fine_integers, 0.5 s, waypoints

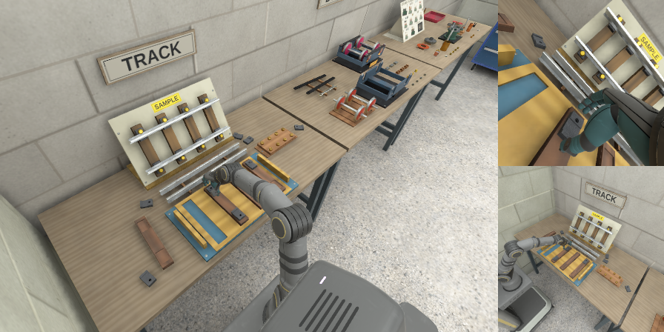R 578 -111 59, 2 0 -100, 100 2 2, 60, tips 12 2 104, 18 75 106, 3 76 106. Base. Camera -5 290 969, 46 -49 -74, -69 -72 4
57768,-11083,5879,21934,22308,256,6009,1235,235,10426,1777,7457,10563,349,7550,10571,0,0,0

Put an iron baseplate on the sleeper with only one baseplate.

51346,8664,6962,21003,23260,246,5789,1252,375,10428,1775,7435,10563,349,7471,10471,-3,25,0
